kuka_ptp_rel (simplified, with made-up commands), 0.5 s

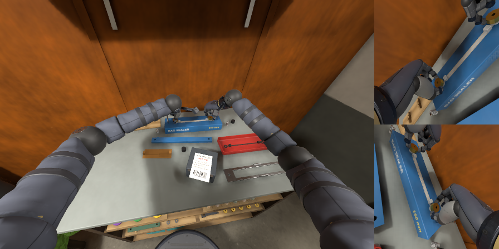R joints 60 24 -48 71 54 -64 -16, 705 -138 71, 16 -10 -98, 71 70 4, 12, tips 14 27 124, 15 65 125, 7 43 73, -10 40 65, -21 39 59. L joints 74 17 -77 76 36 -76 49, 684 67 73, 7 19 -98, -99 12 -5, 11, tips 16 -29 124, 15 -65 126, 6 -44 71, -10 -40 63, -21 -39 56. Torso joints 631. Base. Head 0 43. Camera 133 0 547, 73 0 -68, 0 -100 0

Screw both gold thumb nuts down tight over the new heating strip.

R: PTP_REL {A1 0.58, A2 -9.19, A3 -2.67, A4 0.30, A5 -33.23, A6 -19.20, A7 51.15}
R: GRIP(0.0)
R: SET_thumb({thumb_x -0.2, thumb_y -2.8, thumb_z 0.2})
R: SET_index({index_x -0.2, index_y 1.3, index_z -0.2})
R: SET_middle({middle_x 0.1, middle_y 0.3, middle_z -4.1})
R: SET_ring({ring_x 0.1, ring_y -0.1, ring_z -4.1})
R: SET_little({little_x 0.1, little_y 0.1, little_z -2.9})
L: PTP_REL {A1 1.40, A2 8.04, A3 -0.17, A4 -3.88, A5 36.85, A6 22.97, A7 -60.69}
L: GRIP(0.0)
L: SET_index({index_x 0.2, index_y 1.0, index_z -0.3})
L: SET_middle({middle_x 0.2, middle_y -0.2, middle_z -4.7})
L: SET_ring({ring_x 0.2, ring_y -0.6, ring_z -4.7})
L: SET_little({little_x -0.7, little_y -0.6, little_z -2.9})
